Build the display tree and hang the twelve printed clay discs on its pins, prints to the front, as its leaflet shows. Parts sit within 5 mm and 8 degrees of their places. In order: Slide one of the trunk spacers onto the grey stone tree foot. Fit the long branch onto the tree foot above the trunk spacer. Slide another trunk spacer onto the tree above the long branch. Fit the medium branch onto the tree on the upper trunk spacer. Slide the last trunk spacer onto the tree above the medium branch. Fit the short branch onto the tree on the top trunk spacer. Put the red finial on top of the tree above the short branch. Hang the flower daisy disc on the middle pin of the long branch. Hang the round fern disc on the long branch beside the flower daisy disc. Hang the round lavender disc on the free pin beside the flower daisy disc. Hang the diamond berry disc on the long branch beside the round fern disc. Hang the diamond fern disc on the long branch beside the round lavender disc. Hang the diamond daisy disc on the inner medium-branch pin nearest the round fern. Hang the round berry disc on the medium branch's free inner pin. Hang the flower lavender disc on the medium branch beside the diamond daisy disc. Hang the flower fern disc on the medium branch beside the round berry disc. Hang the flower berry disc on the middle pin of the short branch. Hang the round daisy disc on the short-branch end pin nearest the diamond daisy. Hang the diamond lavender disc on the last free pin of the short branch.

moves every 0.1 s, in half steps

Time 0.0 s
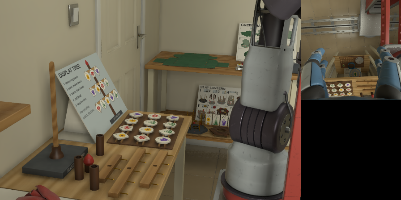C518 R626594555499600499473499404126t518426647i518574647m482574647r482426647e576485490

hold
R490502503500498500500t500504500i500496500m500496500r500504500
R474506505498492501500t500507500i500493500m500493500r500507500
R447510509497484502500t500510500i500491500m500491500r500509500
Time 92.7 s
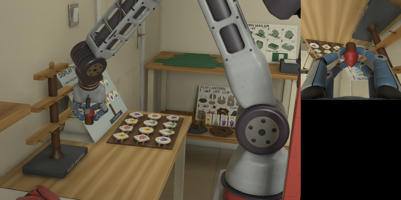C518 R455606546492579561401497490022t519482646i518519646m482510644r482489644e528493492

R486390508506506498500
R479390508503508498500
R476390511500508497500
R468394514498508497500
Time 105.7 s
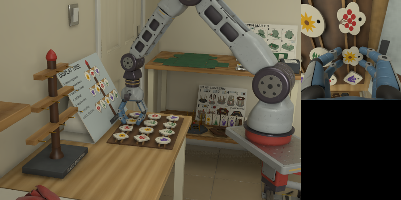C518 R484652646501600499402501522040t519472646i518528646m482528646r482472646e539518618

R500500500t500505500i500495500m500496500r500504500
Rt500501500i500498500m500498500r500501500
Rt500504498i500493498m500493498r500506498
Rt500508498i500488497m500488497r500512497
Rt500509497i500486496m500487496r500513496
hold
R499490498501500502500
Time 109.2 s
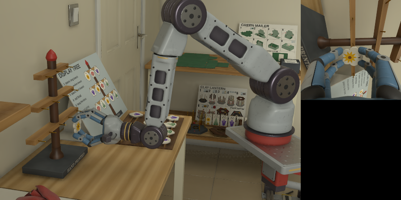C518 R444625557403500524500400500035t519474646i518525646m482525646r482474646e524532549

hold
hold
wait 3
R491506492
R481512481
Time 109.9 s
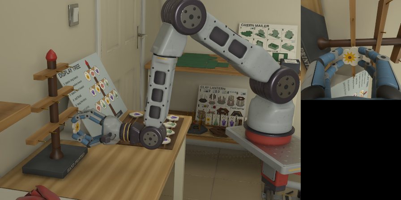C518 R443626555403500523500400500035t519474646i518525646m482525646r482474646e524533549

R475516476
R473514480
R473510490
R474504499
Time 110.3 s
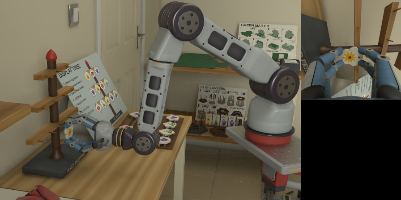C518 R438628552403500524500400500035t519474646i518525646m482525646r482474646e522537547

R478500504
R479500505
R479500505
R482500506
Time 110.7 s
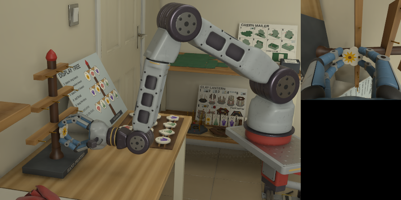C518 R433628553403500524500400500035t519474646i518525646m482525646r482474646e521538549

R490500503
R496500501
hold
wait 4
Rt500504499i500493498m500494499r500506499
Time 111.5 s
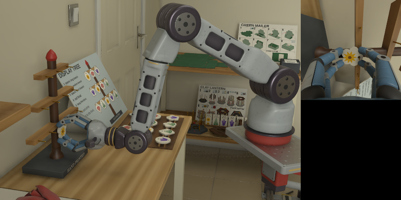C518 R432628553403500523500400500035t519474646i518525646m482526646r482474646e521538549

Rt500499500i500499500m500499500r500501500
Ri500501500m500501500r500499500
hold
Rt500499500i500501500m500501500
Ri500501500m500501500r500499500
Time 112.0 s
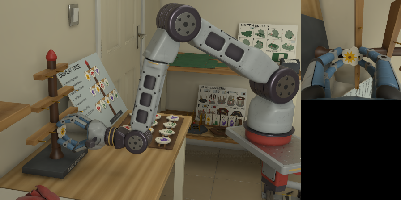C518 R432628553403500523500400500039t519472646i518527647m482527646r482472646e521538549

Rt500495500i500505500m500505500r500496500
Ri500504500m500504500r500495500
Rt500498500r500497500
Ri500502500
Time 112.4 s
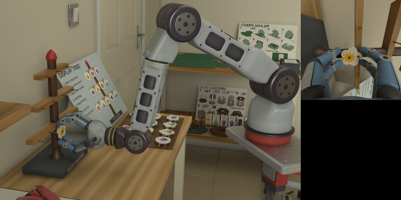C518 R432628553403500523500400500047t519468646i518531647m482531646r482468646e521538549

R510502497t500497500i500504500m500504500r500497500
R530502493t500493500i500507500m500507500r500494500
R554500500502500493500t500493500i500507500m500508500r500493500
R572500516503498480500
